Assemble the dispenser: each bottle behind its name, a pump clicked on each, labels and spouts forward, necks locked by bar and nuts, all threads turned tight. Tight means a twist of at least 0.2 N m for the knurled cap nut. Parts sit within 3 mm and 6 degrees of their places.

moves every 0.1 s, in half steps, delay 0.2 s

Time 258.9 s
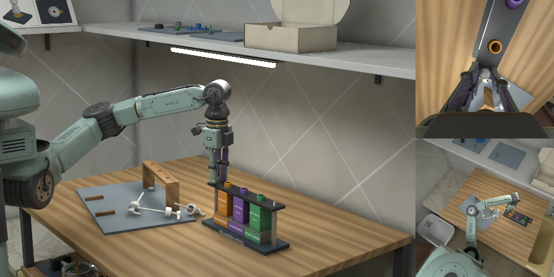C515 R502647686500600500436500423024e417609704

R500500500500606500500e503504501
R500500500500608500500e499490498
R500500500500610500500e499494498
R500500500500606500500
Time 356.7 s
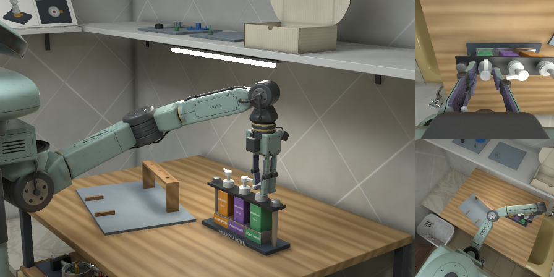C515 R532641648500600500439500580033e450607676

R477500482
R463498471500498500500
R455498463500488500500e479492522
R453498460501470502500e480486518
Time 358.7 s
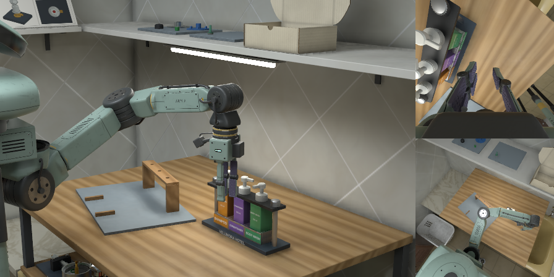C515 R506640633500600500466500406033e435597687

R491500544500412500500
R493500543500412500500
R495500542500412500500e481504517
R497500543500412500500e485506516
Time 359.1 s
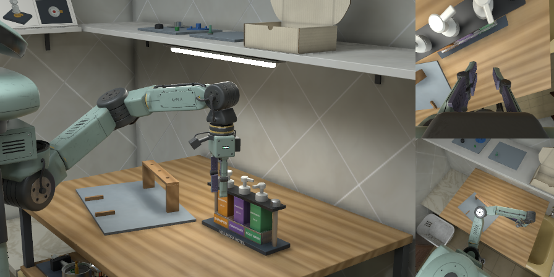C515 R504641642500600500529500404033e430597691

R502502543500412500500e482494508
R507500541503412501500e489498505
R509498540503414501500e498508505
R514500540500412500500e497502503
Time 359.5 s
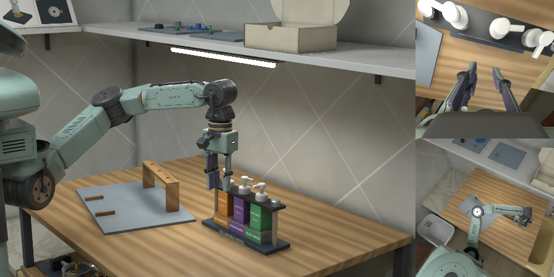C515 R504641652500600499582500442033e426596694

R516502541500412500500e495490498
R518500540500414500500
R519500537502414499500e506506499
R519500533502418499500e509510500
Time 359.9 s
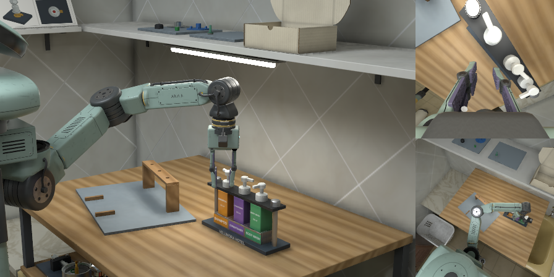C515 R506641660499600500600501503033e425596694

R522502525500430500500e510502493
R524500515500444500500
R527500501502460499500
R529500487502478499500
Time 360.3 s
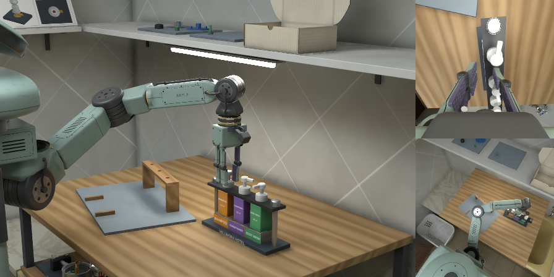C515 R511641667499600500582501558033e426597694

R530502480502488499500
R531502475
R527502477
R519502483
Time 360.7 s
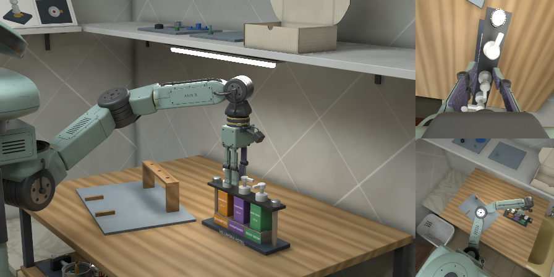C515 R517641666499600500567500574033e432597690

R509502491
R503500497
R500500500499500498475
hold
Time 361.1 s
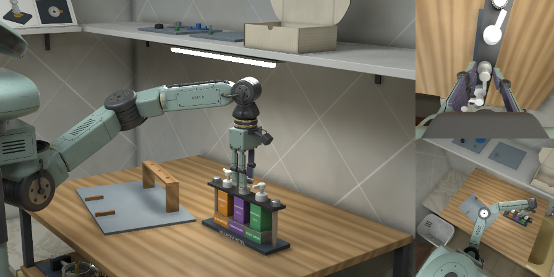C515 R521641662499600500567500574033e436598686

R500500500
hold
hold
hold
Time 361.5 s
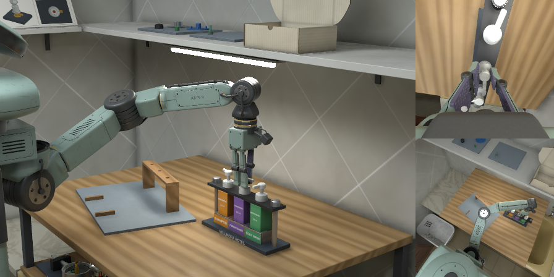C515 R521641662500600500567500574020e436598687

hold
hold
hold
hold
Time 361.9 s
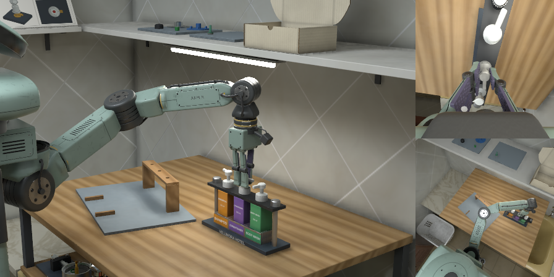C515 R521641662500600500567500574019e436598687

hold
hold
R500502500
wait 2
R500502500501546502500e503504501
R500502500501592502500
R501502502500612500500e507520506
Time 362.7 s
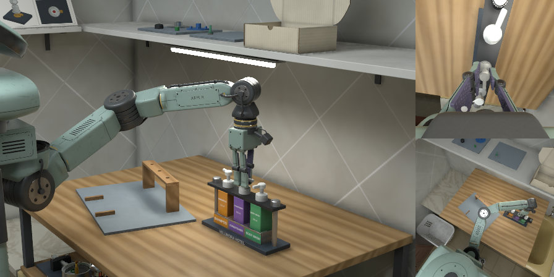C515 R521641662500600500567500574018e436598687

R500502500498612501500e504518505
R500502500498612501500
R500502500500614500500e506518504
R500502500500614500500
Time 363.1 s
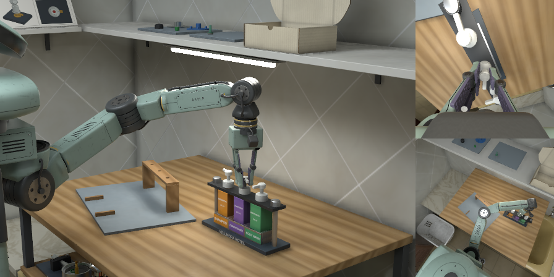C515 R521641662500600500599500511018e437601687

R500502500500608500500e505512502
R502502499500576500500
R502502499500546500500
R500502500500520500500
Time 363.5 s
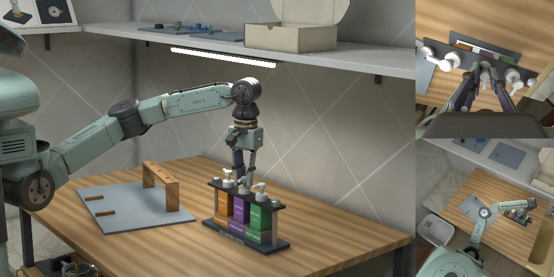C515 R521641662500600500576500435018e438605688

hold
hold
hold
hold
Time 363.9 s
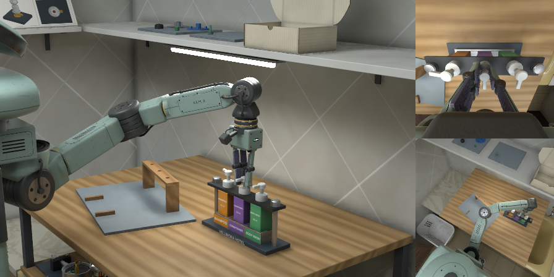C515 R521641662500600500560500420018e439605688

R500508500
R500514500
R500520500
R501526502
R503528501
R503532501
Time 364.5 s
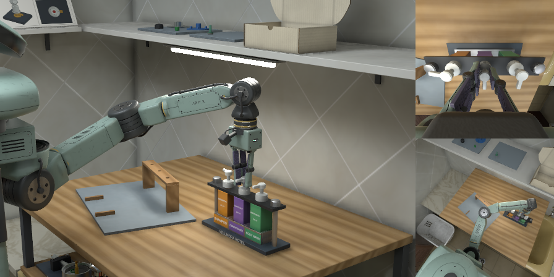C515 R521642662500600500560500420018e438606689

R503534501
R501532502
R501526502
R501518502
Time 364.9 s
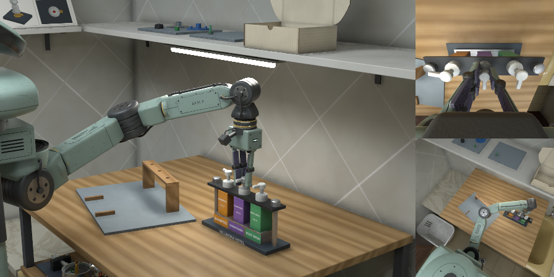C515 R521642662501600500560499420018e439606689

R501508502e499494498
R500502500
R500500500
hold
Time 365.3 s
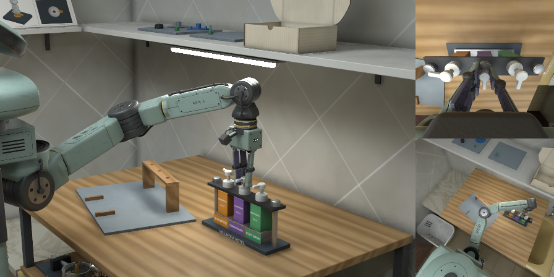C515 R521642662500600500560500420018e438606689

hold
hold
hold
R500498500
hold
R500498500
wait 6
R500496500
hold
hold
hold
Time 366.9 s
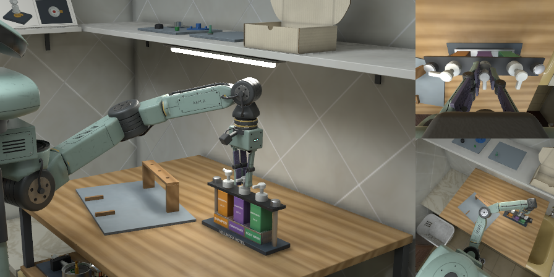C515 R521641662500600500561500420018e438605688

R500494500
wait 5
R500494500500500500515
hold
hold
hold
hold
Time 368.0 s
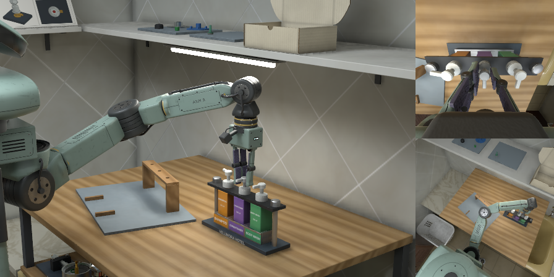C515 R521640662500600500561500421027e438605688

hold
R499494498
R499484498
R498472501500504500500
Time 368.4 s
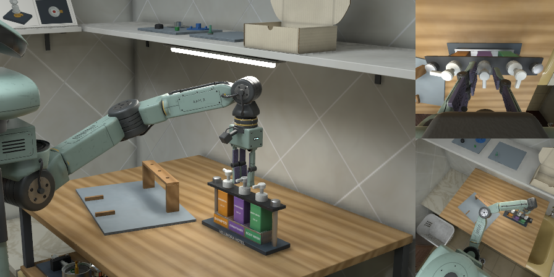C515 R521641662500600500561500420033e438605688

R497462503500512500500
R495464509500528500500
R489482514500548500500
R487496519500564500500e488502512
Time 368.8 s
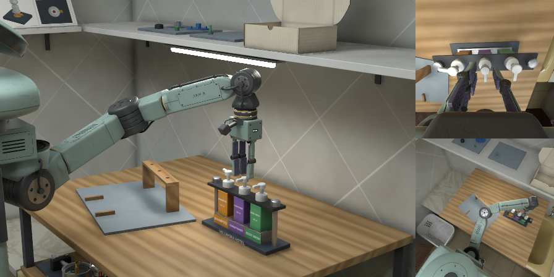C515 R521634662500600500556500417033e439603687

R485502520500568500500e484500514
R484500518500568500500
R484500518500570500500
R487502519500570500500
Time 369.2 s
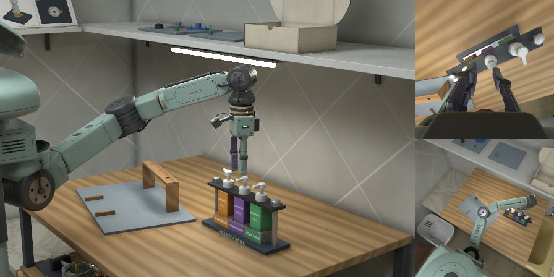C515 R518633666500600500513500401033e437602689

R485502520500568500500e487506515
R487502519500568500500e476484511
R487500519500568500500e480484509
R485500520501568502500e487502510
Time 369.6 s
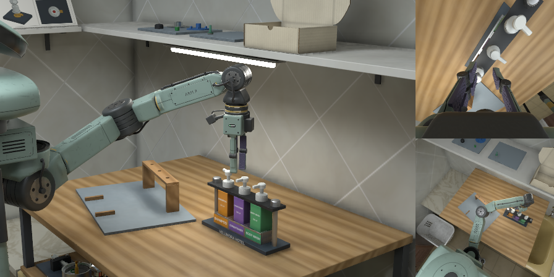C515 R515633670500600500463500407033e434605692

R484502518500568500500e489510514
R486506517500560500500e487512515
R489512514500550500500e488508512
R493522510500536500500e484498509
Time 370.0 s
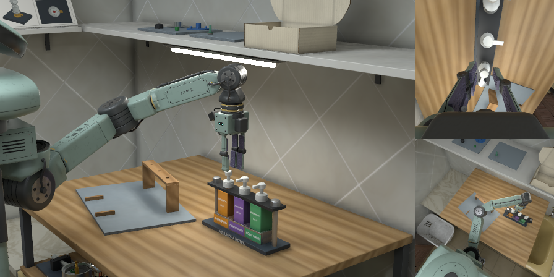C515 R512633674500600500423500436033e430604694

R495532504500520500500e484496509
R499532503500508500500e493506508
R500526500e496510506
R500514500500500500500
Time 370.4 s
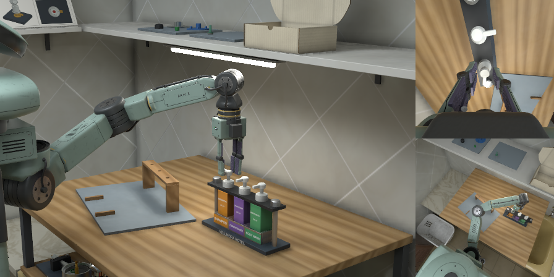C515 R510639676500600500411500455033e427604697

hold
R500500500500500500475
hold
hold
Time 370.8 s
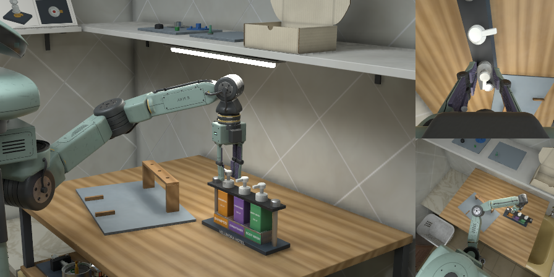C515 R510641676500600500410500455033e427606698

hold
hold
hold
hold
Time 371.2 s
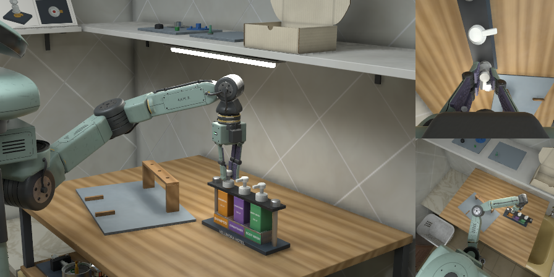C515 R510641676500600500411500455019e427606698

hold
hold
hold
hold
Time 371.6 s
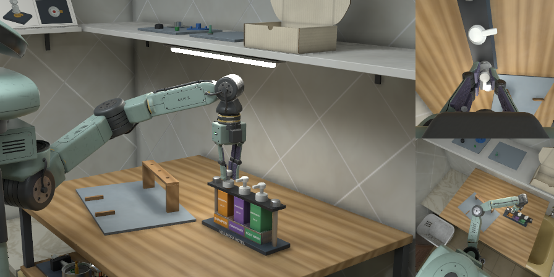C515 R510641676500600500411500455019e427606698

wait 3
R500502500
hold
hold
R500502500500454500500
R500502500500408500500e495486498
R500502500500390500500
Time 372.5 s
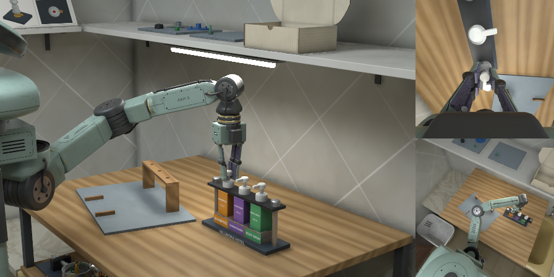C515 R510641676500600500412500452018e427606698

R500502500500390500500e494482496
R500502500500390500500e493478494
R500502500500388500500
R500502500500386500500e493478494
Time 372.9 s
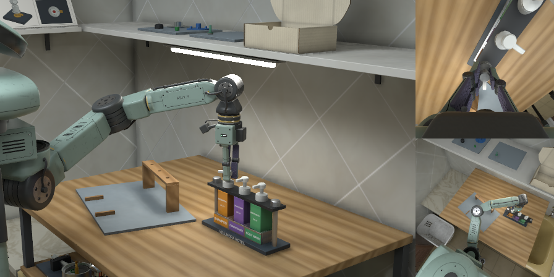C515 R510641676500600500473500404018e425603697

R501502502500392500500
R500502500500422500500
R500502500500454500500e496488495
R500502500500480500500
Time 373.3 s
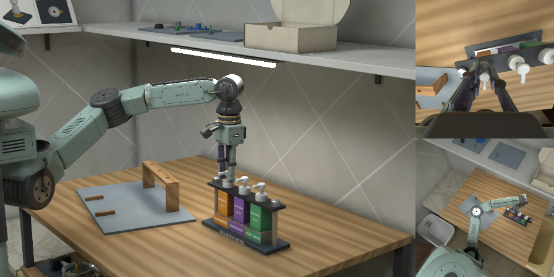C515 R510641676500600500549500413018e424598696

hold
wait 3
R500506500
R500512500
R500518500
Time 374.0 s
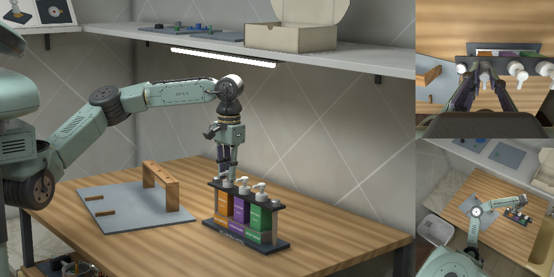C515 R510641676500600500561500421018e424596695

R501524502
R501528502
R501532502
hold
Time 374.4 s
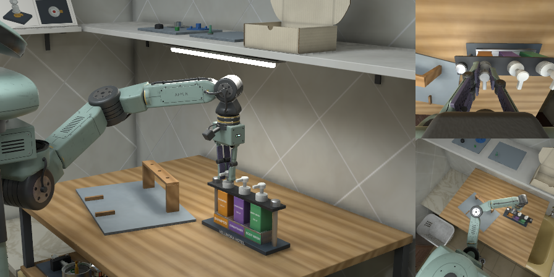C515 R510642676500600501561500421018e424597695

hold
R501524502
R501516502
R501508502
R500500500
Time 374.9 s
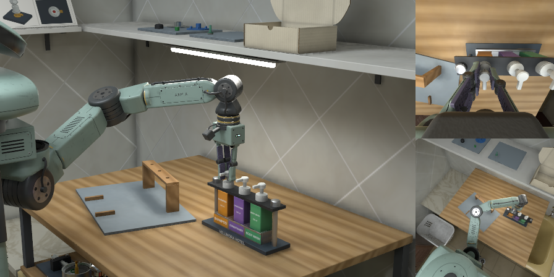C515 R510642676501600500561500421018e424597696

R498498501
hold
hold
R500498500
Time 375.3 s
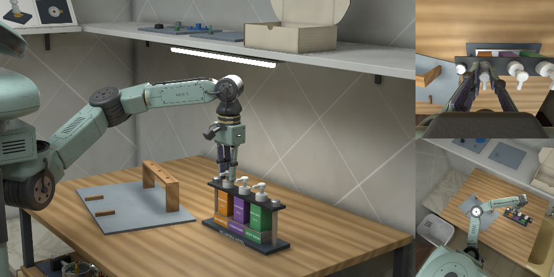C515 R510642676500600500561500420018e424597695

hold
hold
hold
R500496500
hold
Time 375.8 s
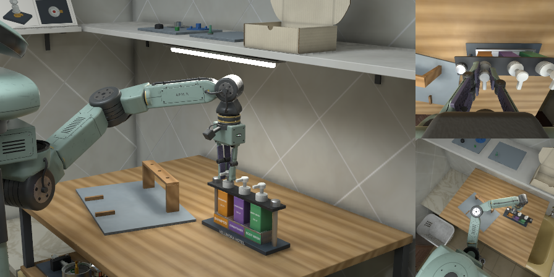C515 R510642676500600500561500420018e424597696

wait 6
R498494501
R498492501
hold
hold
R500498500500500500500
hold
hold
hold
R497498499500500500515
hold
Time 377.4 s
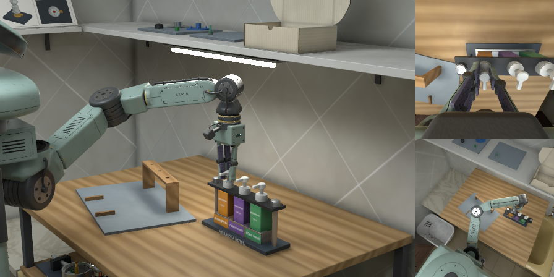C515 R510642676500600500560500420018e424597696

hold
hold
hold
hold
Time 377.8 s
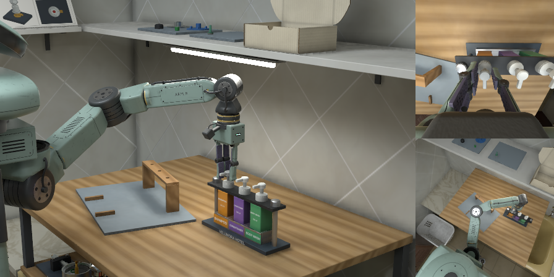C515 R510641676500600500561500420032e423597696

R500496500
R500486500
R497474499
R492462497501500497500
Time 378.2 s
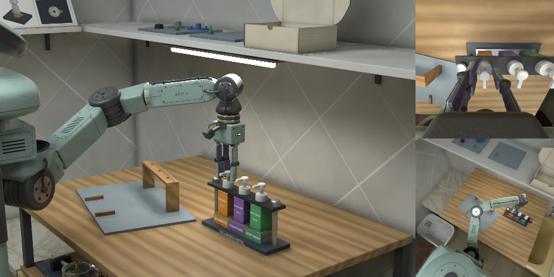C515 R510641676500600500561500420033e423597696

R475460494503500492537
R443472486505500482500e431498536
R418484480506500475500e399510552
R406490477508500470500e389530557
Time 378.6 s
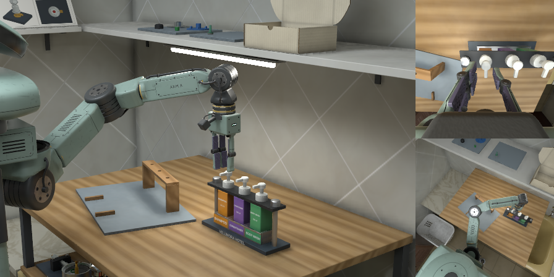C515 R506633675504600501560498420035e421594696

R403492474508500470500e390536548
R401494475508500468500e385532537
R403494474506500469500e384528526
R408494476505500472500e393528515
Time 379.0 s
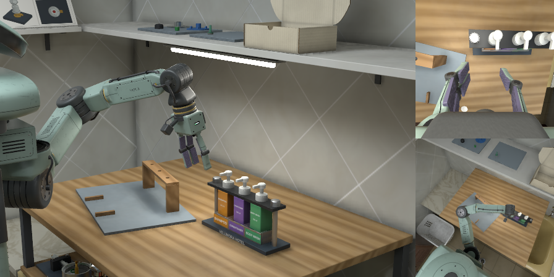C515 R486631670527596508559490420068e398599707

R419496477505500476500e407528509
R445498485504500485500
R467498491502500490500
hold
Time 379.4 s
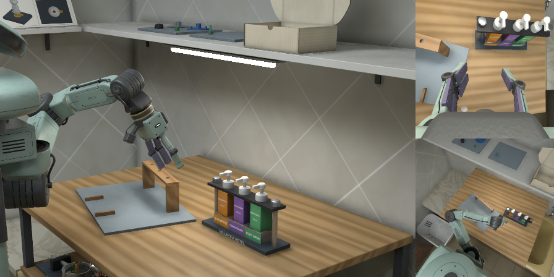C515 R468630665546588512556482419070e375605711

hold
hold
hold
hold
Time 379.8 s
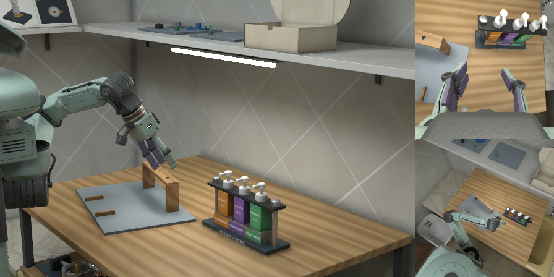C515 R465630664548587513556481419070e370607711

hold
hold
R500502500
R500504500
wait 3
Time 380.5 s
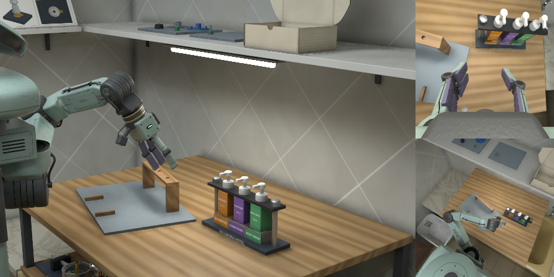C515 R466630664548587513556481419070e371607711

hold
hold
hold
hold
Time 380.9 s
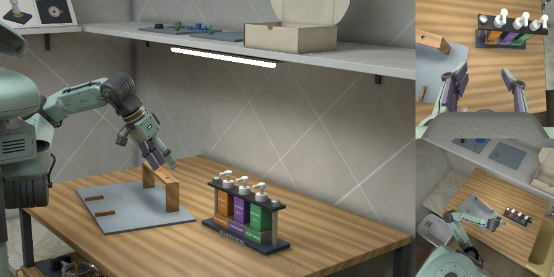C515 R466630664548587513556481419070e371607711

hold
hold
hold
hold
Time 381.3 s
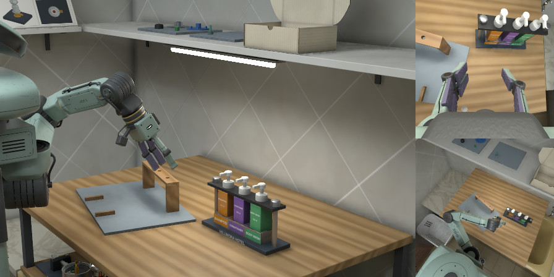C515 R466630664548587513556481419070e371607711

done
